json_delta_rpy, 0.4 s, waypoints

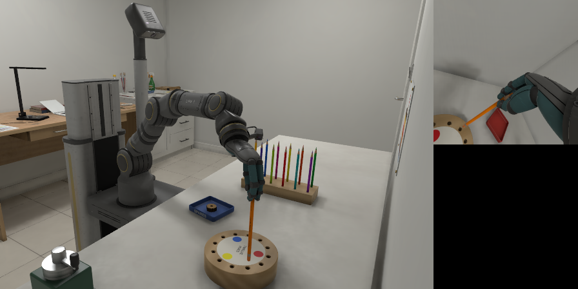R 646 -219 988, 23 -20 -95, 72 -62 30, 0, tips 13 34 104, 20 46 105, 5 46 105. Base. Camera 891 -728 1252, -52 80 -28, 83 55 3

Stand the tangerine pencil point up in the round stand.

{"arm": {"position": {"x": 1.8, "y": -3.5, "z": -8.4}, "rotation": {"roll": -0.1, "pitch": -0.3, "yaw": 0.0}, "thumb": {"thumb_x": 0.1, "thumb_y": 3.0, "thumb_z": -0.9}, "index": {"index_x": -0.2, "index_y": -2.6, "index_z": -0.5}, "middle": {"middle_x": 0.0, "middle_y": -1.1, "middle_z": -0.2}}, "base": {"forward": -0.1, "left": 0.0, "turn_left": 0.0}}
